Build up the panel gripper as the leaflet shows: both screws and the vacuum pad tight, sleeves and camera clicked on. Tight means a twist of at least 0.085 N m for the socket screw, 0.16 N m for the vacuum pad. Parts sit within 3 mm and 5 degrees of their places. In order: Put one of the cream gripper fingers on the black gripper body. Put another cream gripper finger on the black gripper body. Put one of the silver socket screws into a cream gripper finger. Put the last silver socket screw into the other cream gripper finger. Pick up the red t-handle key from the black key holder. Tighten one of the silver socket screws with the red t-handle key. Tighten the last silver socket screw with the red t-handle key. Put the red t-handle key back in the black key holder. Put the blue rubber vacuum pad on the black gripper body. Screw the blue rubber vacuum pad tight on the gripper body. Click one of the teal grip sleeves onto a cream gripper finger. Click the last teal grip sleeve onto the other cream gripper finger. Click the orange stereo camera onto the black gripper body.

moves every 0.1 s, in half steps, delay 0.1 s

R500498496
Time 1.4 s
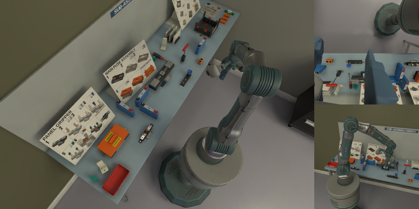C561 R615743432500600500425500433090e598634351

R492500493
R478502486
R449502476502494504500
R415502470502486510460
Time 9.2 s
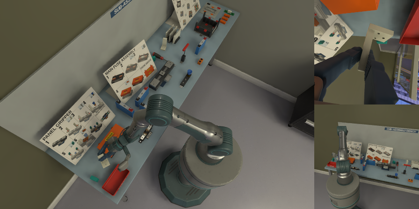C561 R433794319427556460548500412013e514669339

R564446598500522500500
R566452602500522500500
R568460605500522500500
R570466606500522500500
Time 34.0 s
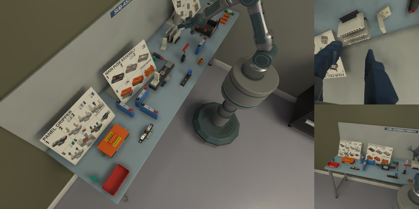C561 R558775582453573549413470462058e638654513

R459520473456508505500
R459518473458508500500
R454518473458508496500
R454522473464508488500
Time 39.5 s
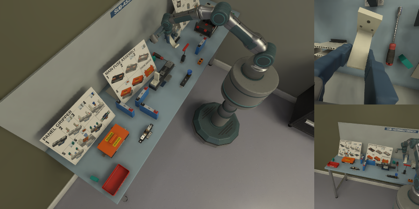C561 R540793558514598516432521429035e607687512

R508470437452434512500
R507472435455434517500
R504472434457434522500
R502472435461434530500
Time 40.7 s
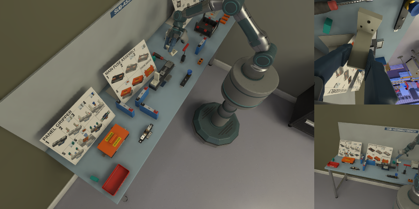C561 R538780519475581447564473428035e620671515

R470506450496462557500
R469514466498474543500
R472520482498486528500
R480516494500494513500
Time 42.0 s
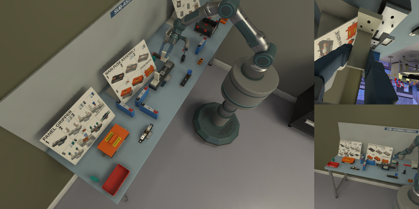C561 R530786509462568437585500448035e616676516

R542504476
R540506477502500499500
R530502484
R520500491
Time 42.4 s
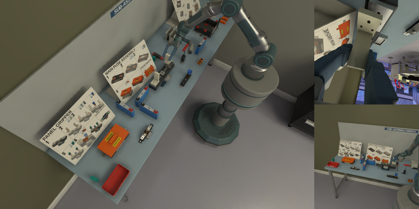C561 R538787504461568438585501447035e619672514

R511498495
hold
hold
hold
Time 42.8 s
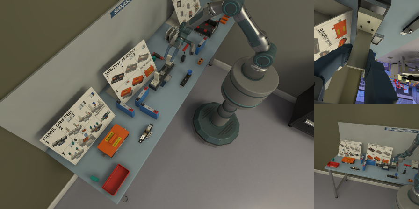C561 R540787502462568438585500447035e619671513

R503498501
R503502501
R504504500501498502500
R504506500
R504506500
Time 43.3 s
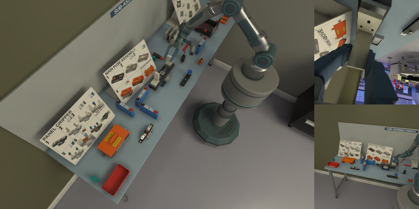C561 R540788502462568438586501448035e619671513

R502506499
R502506499
R502508499
R503512501
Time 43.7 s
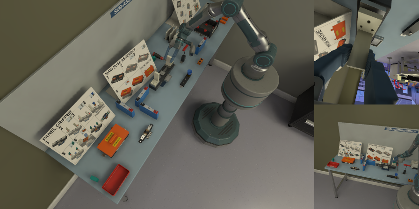C561 R540790502462568438586501448035e618672514

R503514501
R503504501
hold
hold
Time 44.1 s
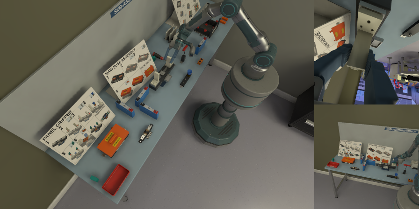C561 R540792502462568438586501448035e617674514

R502498499500500500500
hold
hold
hold
R503496501
hold
hold
hold
R504496500500500500500
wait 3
R502496499500500500518
hold
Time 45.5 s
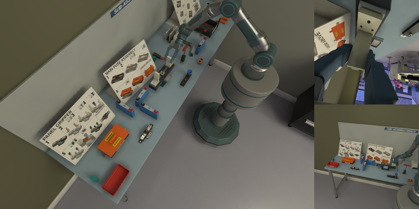C561 R540791502462568437585500448035e617674514

hold
R504498500
hold
R506500499
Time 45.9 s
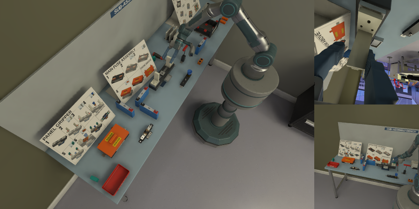C561 R540791502462568437585500448053e617674514

R509502496503500501500
R509502496
hold
hold
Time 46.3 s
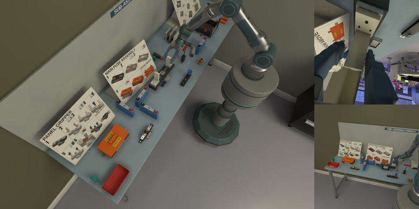C561 R541792502462568438585501448053e618673514

R503498501
hold
R507490506
R510480513
R517468521
R520464524
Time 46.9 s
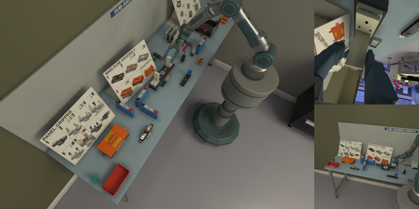C561 R541791503462569438585501448053e619672514

R521464521
R524470513500502500500
R530478503504522489500
R539484493510546475500
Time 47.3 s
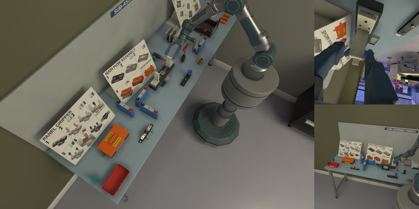C561 R545784507461568438585501448053e623668515

R542492482515564466500
R543502478517570465465
R540510477517570470500
R537514476517568474500
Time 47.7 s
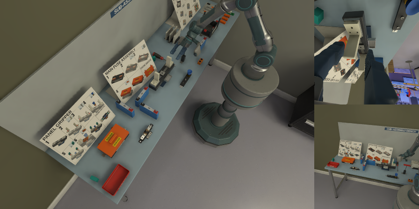C561 R553783504456581462557492418053e632654504

R537514476519566480500
R535516475520562486500
R527514478517550494500
R522512485514536498500
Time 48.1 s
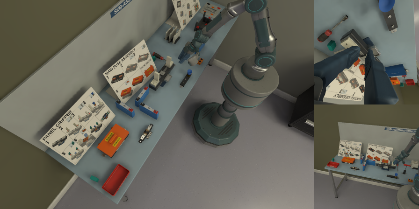C561 R560787499458591494512498401018e636648490

R522510490511528499500
R519510489512526501500
R523514483513534505500
R525520479520542510500
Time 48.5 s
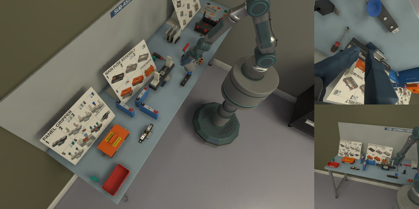C561 R564789497460591512488507401018e636648483

R526524476523548516500
R526524476525546519500
R525526479525542526500
R525528482527538529500
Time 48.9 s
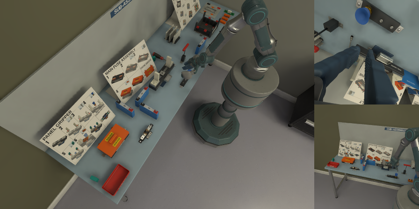C561 R568794492460583538457519412018e629652470

R521530483528534535500
R518530487528530540500
R515532489529526546500
R514534491528522551500
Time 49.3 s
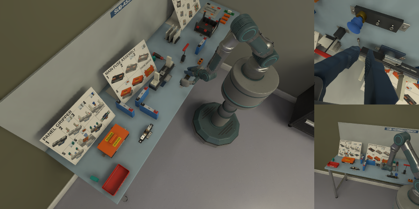C561 R572800489455563563432521430018e618666453

R510534493528516555500
R508534498527512556500
R505532502518508542500
R504530503508504523500
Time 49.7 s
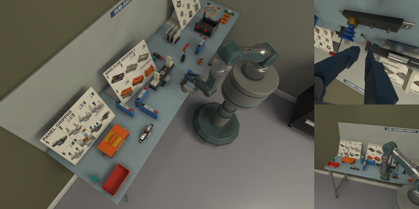C561 R573807488447531579418506442018e607693435

R502520504
R503512501
R503504501
hold
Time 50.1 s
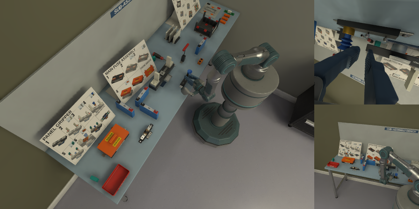C561 R573812488445522581417500444018e604703432

hold
hold
R497508508502500499500
R494518516
R493526519502498499500
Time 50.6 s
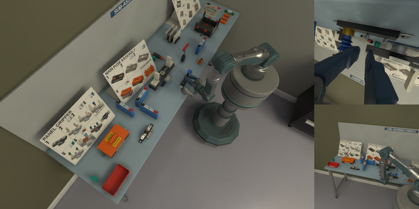C561 R573813488445522581417500444018e604704432

R496526515502498499500
R500524509
R504520503
R505512502
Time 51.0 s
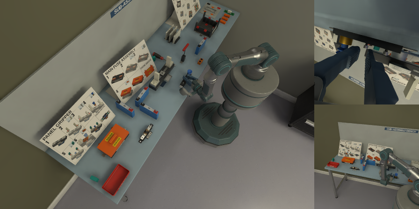C561 R572819492445522580418502443018e601711435

R507504501
hold
hold
R503498501
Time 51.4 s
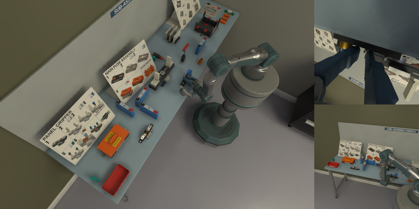C561 R572821492445522580418502443018e600713435

R503498501500500500482
hold
hold
hold
hold
